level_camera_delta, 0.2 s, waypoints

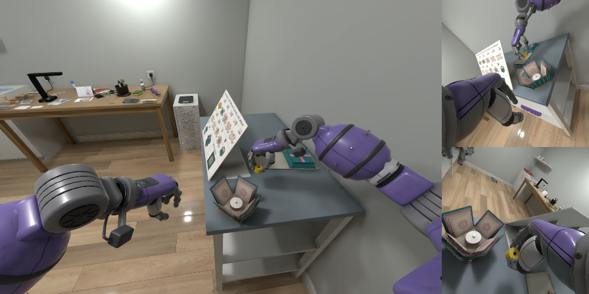R 141 413 429, -1 100 1, -88 -1 48, 20, tips 15 30 124, 24 64 125, 5 64 124, -11 43 56. L -129 374 234, 5 100 8, -52 9 -85, 11, tips 15 -28 124, 15 -65 126, 7 -43 74, -10 -40 66. Base. Camera 542, 0 60 80, 100 0 0

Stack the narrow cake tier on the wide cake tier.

R477496475500480501485t504530486i497481493m500485493r500500500 L500500500500500500499t500501500i500500499m500500500r500500500
